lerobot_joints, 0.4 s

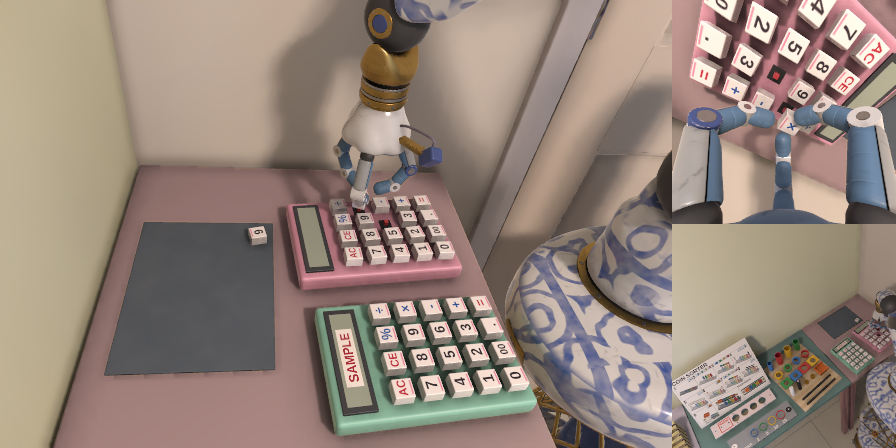R joints -11 23 -42 119 22 46 -51, 407 -164 61, 0 0 -100, 99 10 0, 23, tips 0 -19 132, 18 9 133, -17 9 133. Torso joints 517. Base. Camera 561 385 505, -16 -73 -67, -99 11 11
{"j1.pos": -10.7, "j2.pos": 23.0, "j3.pos": -42.4, "j4.pos": 119.2, "j5.pos": 21.6, "j6.pos": 45.8, "j7.pos": -50.6, "grip.pos": 16, "thumb_x.pos": 0.0, "thumb_y.pos": -18.9, "thumb_z.pos": 131.6, "index_x.pos": 18.2, "index_y.pos": 9.4, "index_z.pos": 132.7, "middle_x.pos": -16.8, "middle_y.pos": 8.7, "middle_z.pos": 132.9, "t1.pos": 516.9, "forward.pos": 0.0, "left.pos": 0.0, "turn_left.pos": 0.0}

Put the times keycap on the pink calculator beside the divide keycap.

{"j1.pos": -9.9, "j2.pos": 23.1, "j3.pos": -42.3, "j4.pos": 119.8, "j5.pos": 22.0, "j6.pos": 45.5, "j7.pos": -51.4, "grip.pos": 14, "thumb_x.pos": 0.0, "thumb_y.pos": -19.5, "thumb_z.pos": 132.1, "index_x.pos": 16.0, "index_y.pos": 9.2, "index_z.pos": 131.0, "middle_x.pos": -13.9, "middle_y.pos": 8.2, "middle_z.pos": 131.5, "t1.pos": 517.0, "forward.pos": 0.1, "left.pos": -0.1, "turn_left.pos": 0.0}
